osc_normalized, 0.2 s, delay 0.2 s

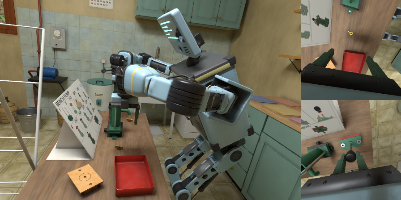R 532 -203 187, 0 0 -100, 0 -100 0, 30. L 485 197 181, 0 -1 -100, -100 1 0, 100. Base. Camera 512 928 537, -18 -93 -32, -98 15 11

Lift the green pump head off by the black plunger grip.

[0.004, 0.001, -0.015, 0.000, 0.000, 0.000, 0.09, 0.000, 0.000, 0.000, 0.000, 0.000, 0.000, -0.80, 0.000, 0.000, 0.000]
